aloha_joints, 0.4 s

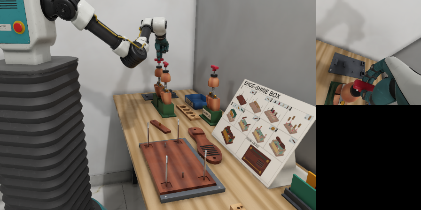R joints 27 40 92 42 -82 -2, 535 -455 302, 0 0 -100, 100 6 0, 15, tips 14 32 124, 24 60 125, 7 63 126, -10 40 61, -21 40 55. Torso joints 453. Base. Camera -978 -707 536, 93 16 -33, 17 -99 -1
[0.476, 0.703, 1.600, 0.730, -1.425, -0.036, 0.15, 0.014, 0.032, 0.124, 0.024, 0.060, 0.125, 0.007, 0.063, 0.126, -0.010, 0.040, 0.061, -0.021, 0.040, 0.055, 0.453, 0.000, 0.000, 0.000]

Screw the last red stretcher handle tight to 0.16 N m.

[0.541, 0.430, 1.572, -0.011, -1.615, 0.647, 0.00, 0.018, 0.060, 0.112, 0.022, 0.047, 0.120, 0.006, 0.048, 0.119, -0.010, 0.041, 0.057, -0.021, 0.040, 0.053, 0.453, 0.000, 0.000, 0.000]
